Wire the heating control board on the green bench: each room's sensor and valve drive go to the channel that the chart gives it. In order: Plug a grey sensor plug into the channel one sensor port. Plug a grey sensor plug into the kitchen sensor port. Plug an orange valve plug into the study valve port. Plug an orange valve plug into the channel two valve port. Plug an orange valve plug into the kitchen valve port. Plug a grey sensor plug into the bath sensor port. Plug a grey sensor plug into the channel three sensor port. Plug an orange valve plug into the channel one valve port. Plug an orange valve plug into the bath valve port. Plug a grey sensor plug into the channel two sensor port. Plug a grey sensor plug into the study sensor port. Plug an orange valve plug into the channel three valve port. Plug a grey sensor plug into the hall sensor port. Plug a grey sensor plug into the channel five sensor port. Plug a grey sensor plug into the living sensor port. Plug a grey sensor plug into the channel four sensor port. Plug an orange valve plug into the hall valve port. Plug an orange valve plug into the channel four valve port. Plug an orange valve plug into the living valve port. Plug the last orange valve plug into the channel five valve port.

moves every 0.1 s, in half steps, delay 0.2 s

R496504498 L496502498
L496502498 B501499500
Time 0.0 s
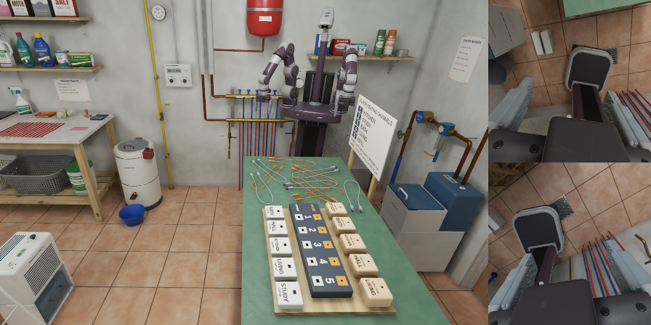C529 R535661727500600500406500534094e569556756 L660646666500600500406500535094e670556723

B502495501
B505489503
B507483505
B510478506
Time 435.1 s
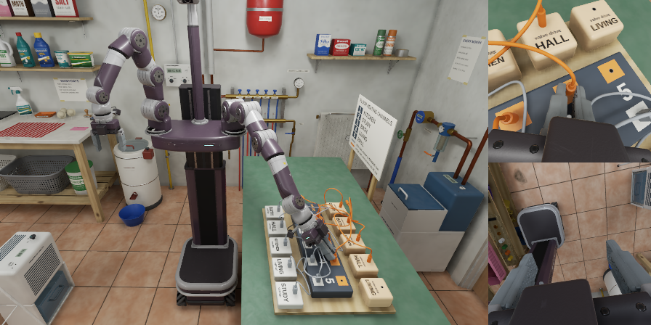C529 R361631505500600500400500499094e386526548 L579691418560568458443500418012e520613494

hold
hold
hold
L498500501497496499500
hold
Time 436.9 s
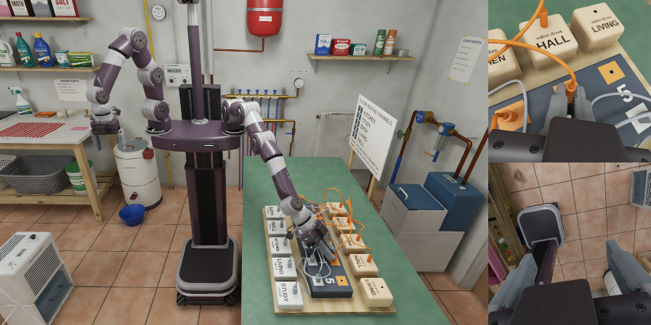C529 R361631506500600500400500499094e386526548 L579691418563566458445500417012e519615494

hold
hold
L498508504
L499504503502500503515
hold
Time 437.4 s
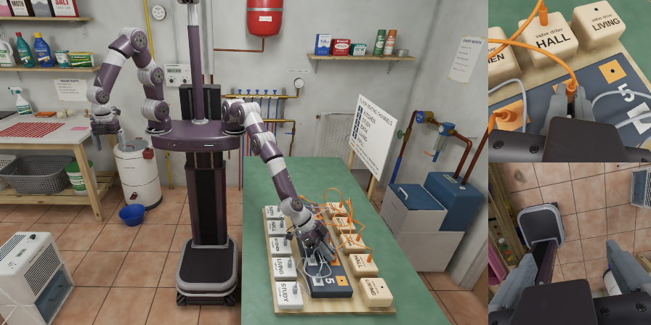C529 R361631505500600500400500499094e386526549 L579692418562566459445500417012e519616494

hold
hold
L496498505
L481480514
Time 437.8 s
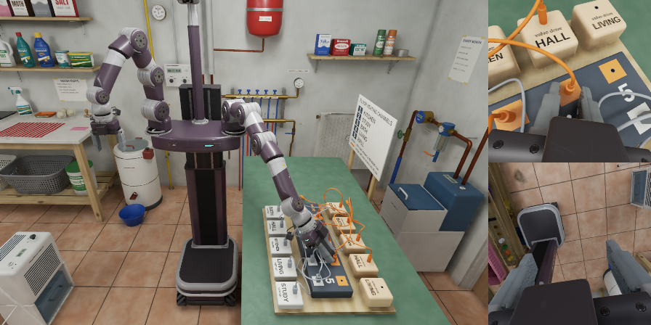C529 R361631505500600500400500499094e386526549 L579693417562567459445500417027e520615493

L466454529
L460420537
L461396543
L471384544
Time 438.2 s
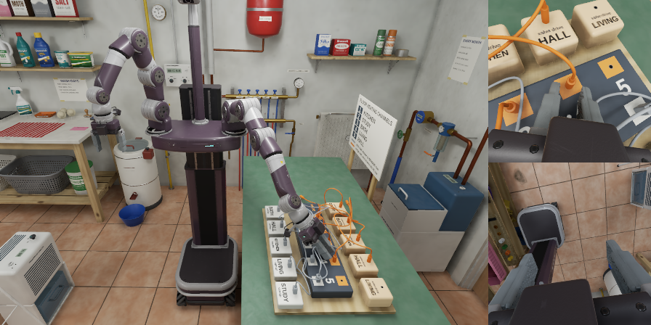C529 R361631505500600500400500499094e386526549 L576689420561567459445500417027e517609495

L482382542
L490388540
Re499502498 L494394535e488400534
Re500502500 L494410532e489414528
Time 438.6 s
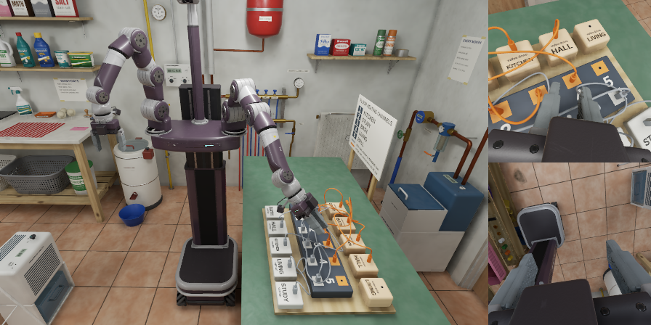C529 R361631505500600500400500499094e386526549 L570666429561567458444499417027e513586504

L495426527
L498456515
L499482506
hold
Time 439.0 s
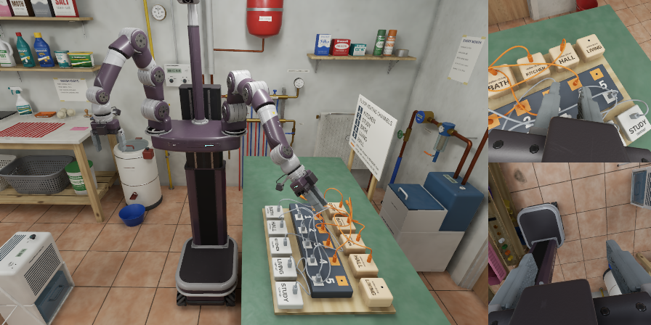C529 R361631505500600500400500499094e386527549 L568649435561567459444500417027e510568511

hold
hold
hold
L500496504
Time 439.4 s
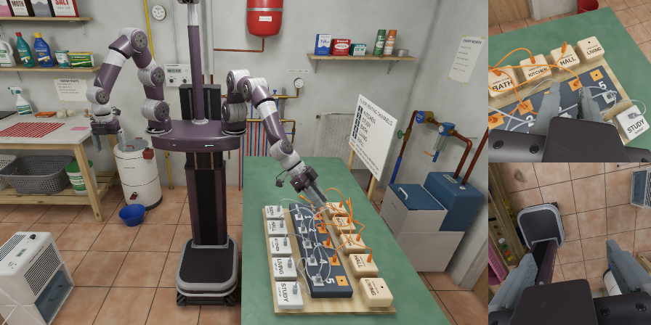C529 R361631505500600500400500499094e386527549 L568646435561568459445500417027e510567511

hold
hold
hold
B502500500
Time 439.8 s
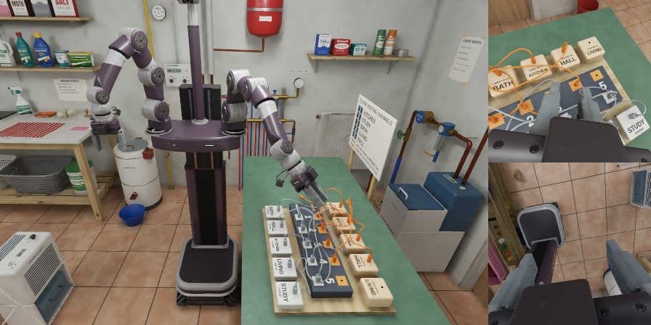C529 R361631505500600500400500499094e386527549 L568645436561568459445500417027e510566511

B509500500
B518500500
B528500501
B537499501
B546499501
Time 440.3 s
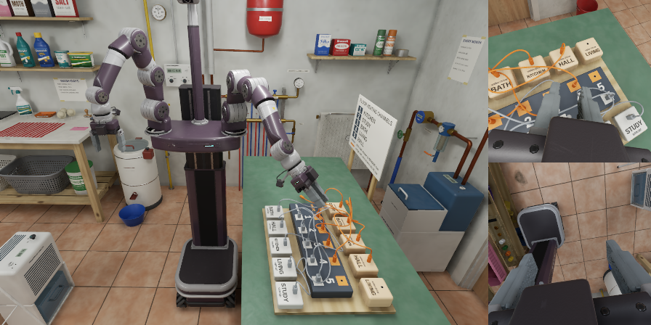C529 R361630503500600500400500499094e386527545 L568645433561567459445500417027e510566507

B553499501
B558499501
B562499501
B564499501
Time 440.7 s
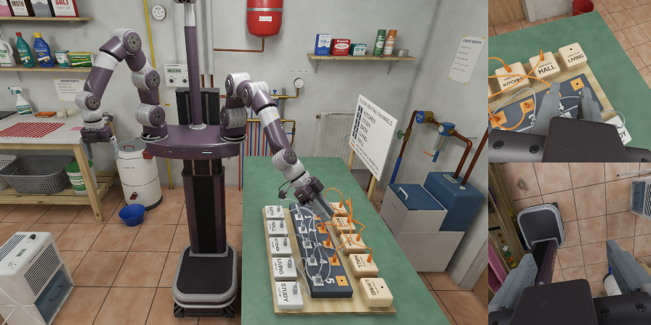C529 R361631483500600500400500499094e386527526 L568645414562568459445500416027e510566489

B565499501
B564499501
B563499501
B559499502
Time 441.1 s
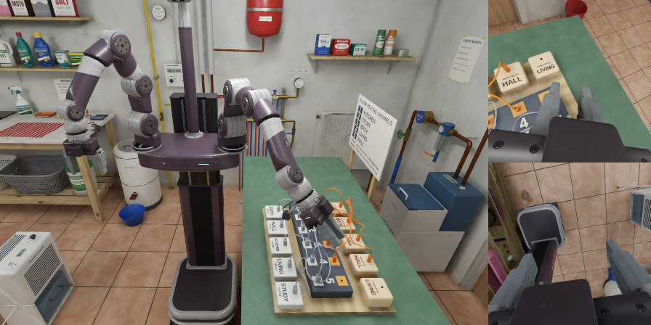C529 R361631456500600500400500499094e386527499 L569645387562568460445500416027e510566463

B553500501
B546500501
B539499501
B530499501
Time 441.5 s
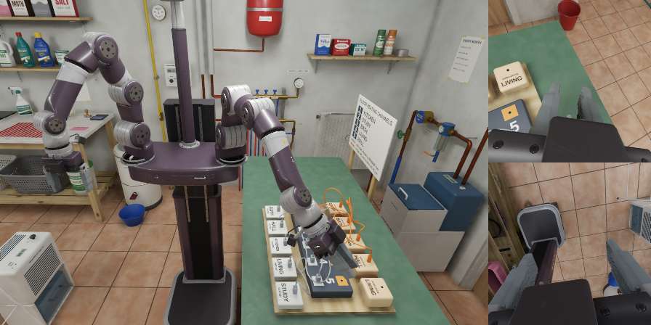C529 R361631430500600500400500498094e386527474 L569646362562568460446500416027e510566438

B521500500
B511500500
hold
L500496507
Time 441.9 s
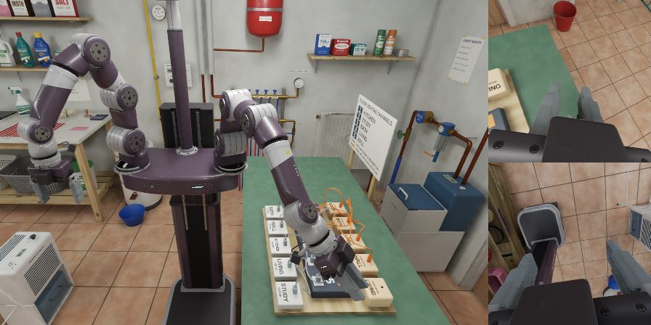C529 R361631416500600500400500498094e386526461 L569646349562568460446500416027e510566425

hold
hold
hold
hold
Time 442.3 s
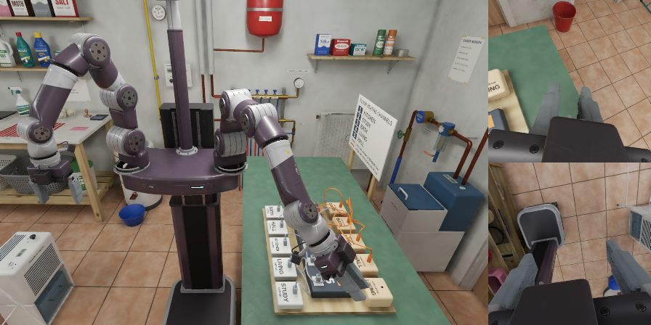C529 R361630416500600500400500498094e386527460 L569645350562568460446500416027e510566424

hold
hold
L499498510500500500500
L501502539508500505500
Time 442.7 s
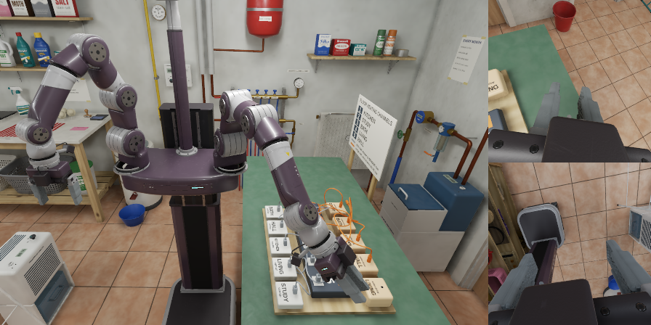C529 R361631415500600500400500498094e386527460 L569646349562568460446500416027e510566424

L502508574517502508500
L505512606524504511500
L506514626529504512500
L505514636531502516500
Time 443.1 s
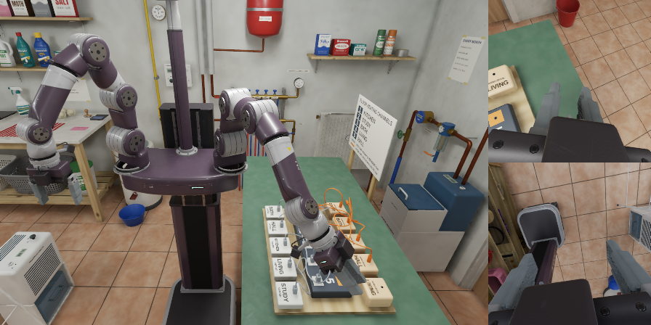C529 R361631416500600500400500498094e386527460 L569646356560572464445503416027e510563427

L505516636532502517500
L505516636532504517500
L505516636531506519500
L504516637531504519500
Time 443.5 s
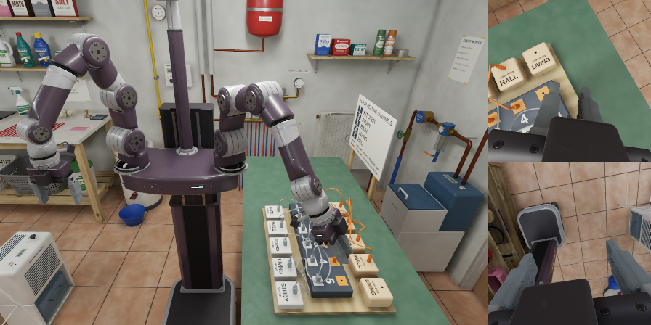C529 R361631416500600500400500498094e386527460 L571649383551583478442514420027e513552436

L504516637531504519500
L504514637529506520500
L504514637529506520500
L504512637529506520500
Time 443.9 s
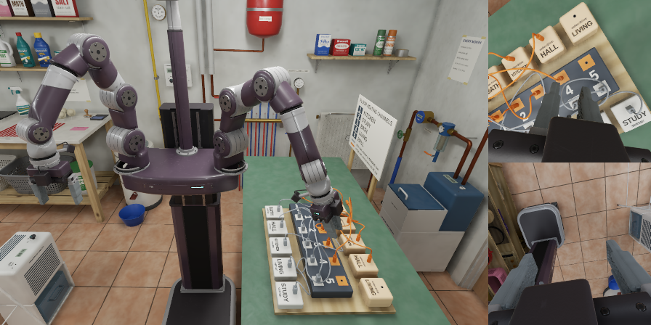C529 R361631416500600500400500498094e386527460 L572653411539592494436523427027e519545443

L502512638528506522500
L502512638528506522500
L503512635527506521500
L503510635526506522500
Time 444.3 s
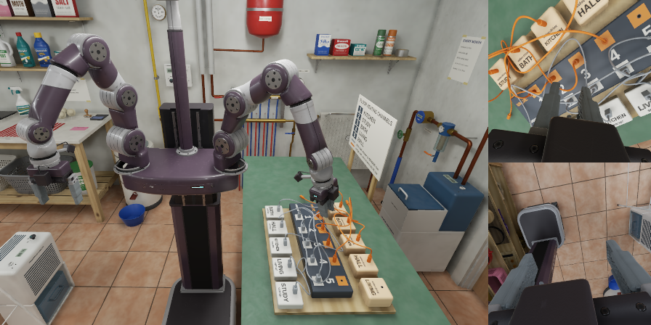C529 R361631416500600500400500498094e386527460 L573655436527596509429526434027e526542452

L503508635527506523500
L501508637527506523500
L501508637525506525500
L501508634525506525500
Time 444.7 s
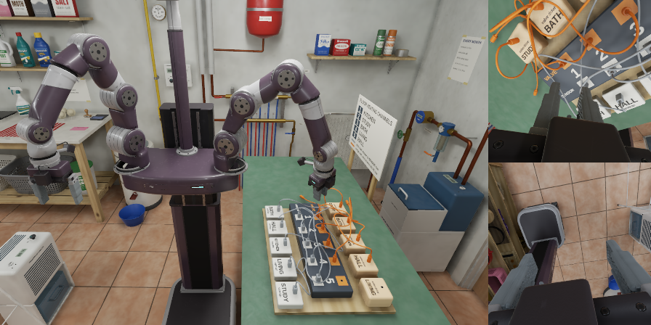C529 R361631416500600500400500498094e386527460 L574658464512596524422525442027e534543461

L501510634523506526500
L501524629523506526500
L500542620524506527500
L499570595524506527500
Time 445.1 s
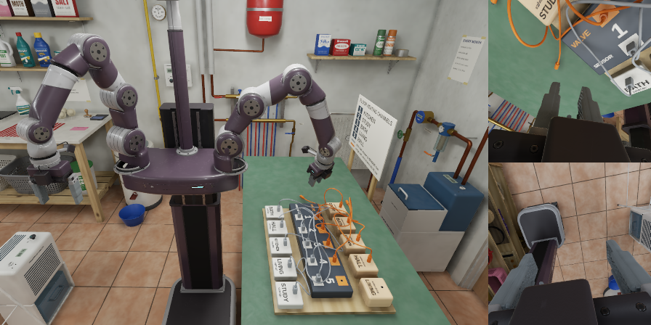C529 R361631416500600500400500498094e386527460 L575660495495591541415517451027e542549472

L499594569521506527500
L496604543519506526500
L494604525517504523500
L496590512510504512500
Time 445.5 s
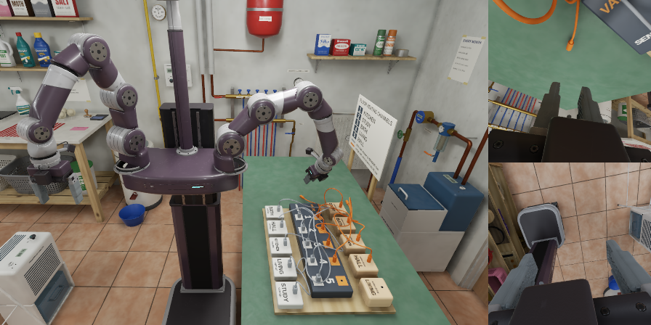C529 R361630416500600500400500498094e386527460 L575672514481583553411508456027e555567480

L497572507505502504500
L498540504
L497514502
hold
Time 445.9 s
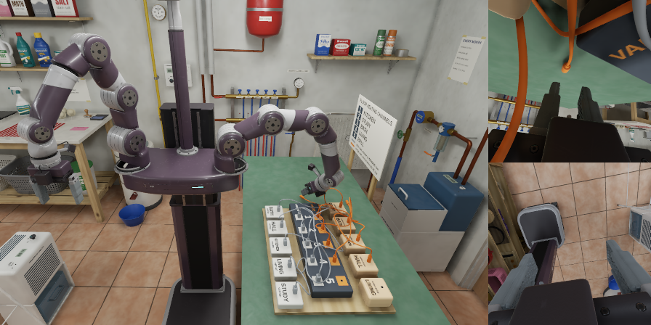C529 R361630416500600500400500498094e386527460 L575692519471574561409499458027e563588481

hold
hold
hold
L498500497
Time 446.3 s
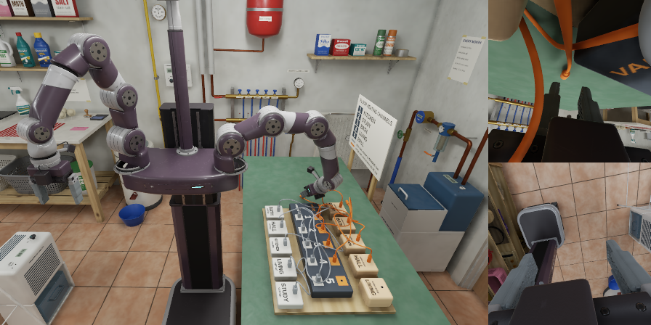C529 R361631416500600500400500498094e386527460 L575696520471574561409499458027e563590481

L497500495
hold
hold
hold
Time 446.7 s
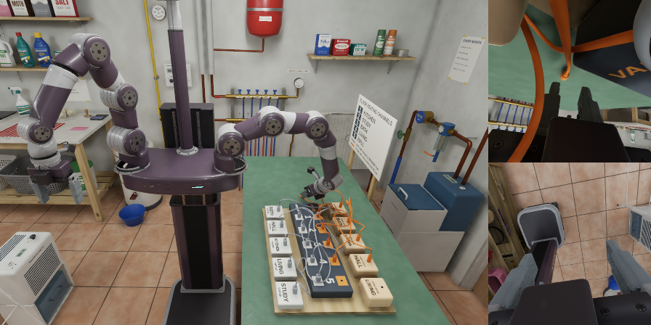C529 R361630416500600500400500498094e386527460 L575696519472574561409499458027e563590481

L496506519502506499500
L493514538502510499500
L491520539500510500500
L495520529500508500500
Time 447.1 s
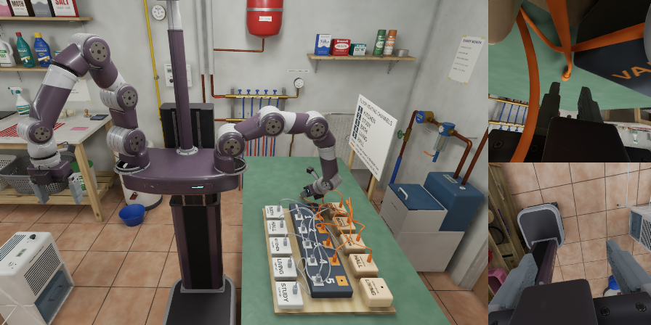C529 R361631416500600500400500498094e386527460 L575697522473574562408500461027e563591481

L496518519501506497500
L495516510
L496514505500502500500
L498512504500500500493
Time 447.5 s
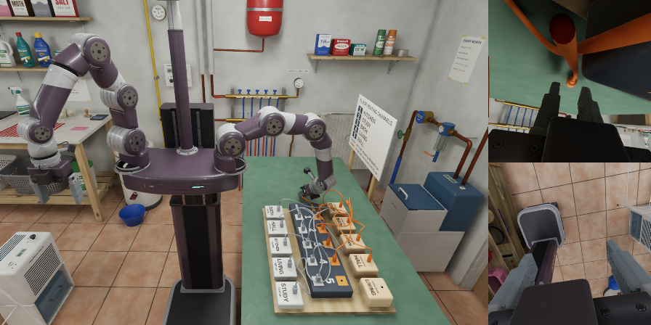C529 R361630416500600500400500498094e386527460 L574702527477574563406500465027e562594486

L498506501500500500500
L497500499500500500480
hold
hold
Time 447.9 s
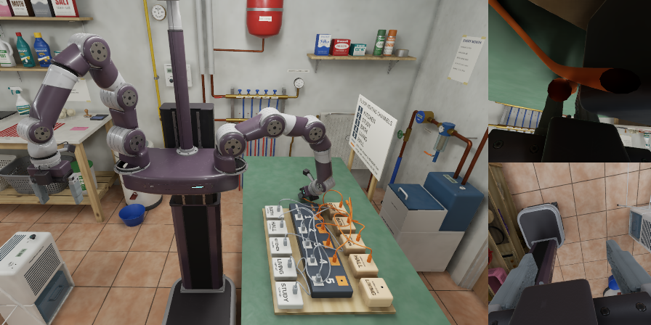C529 R361630416500600500400500498094e386527460 L574704528477574563406500465012e562597487

hold
L499492498
L498460494
L500422488
Re500502500 L504392483501500497500e489400486
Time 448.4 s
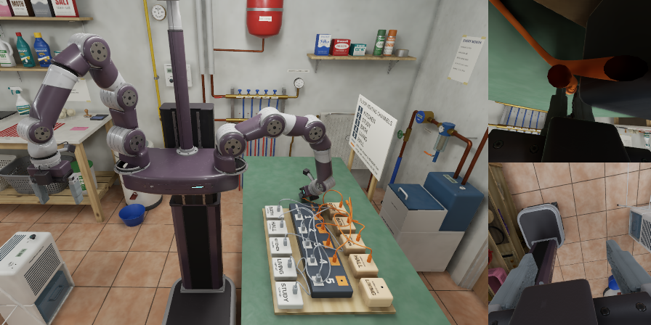C529 R361630416500600500400500498094e386527460 L574703528477574563406500465011e562596487

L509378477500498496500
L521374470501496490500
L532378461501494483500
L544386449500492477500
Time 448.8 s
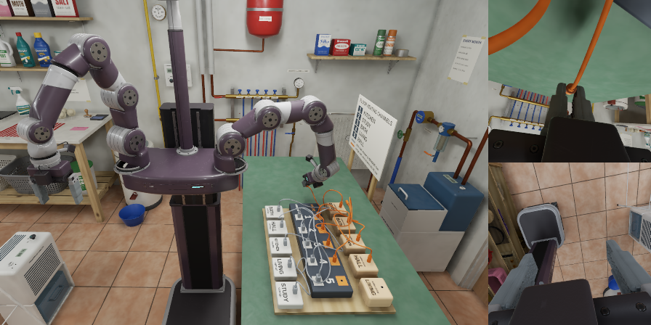C529 R361631416500600500400500498094e386527460 L575680524480575563406504466011e559577484

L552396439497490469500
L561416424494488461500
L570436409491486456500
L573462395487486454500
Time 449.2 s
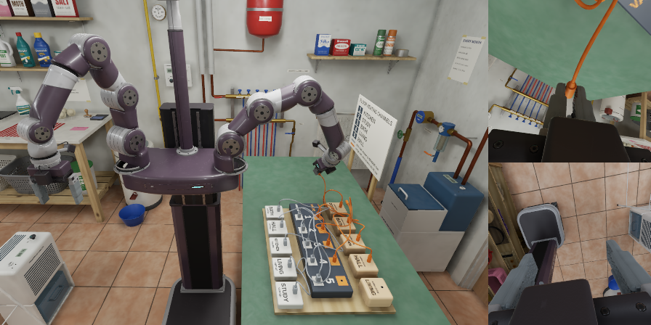C529 R361631416500600500400500498094e386527460 L585658512492578562411522460013e551558476

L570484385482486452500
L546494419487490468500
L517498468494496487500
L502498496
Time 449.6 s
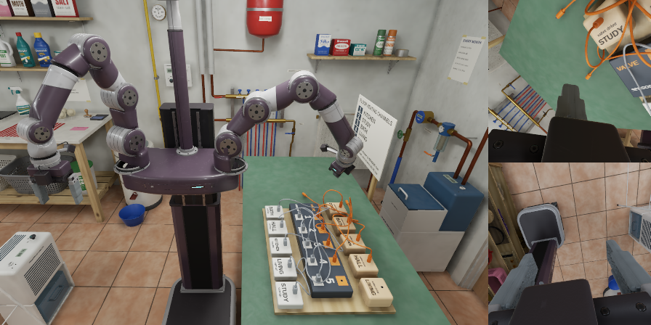C529 R361631416500600500400500498094e386527460 L599651491512583554426544449000e546552466

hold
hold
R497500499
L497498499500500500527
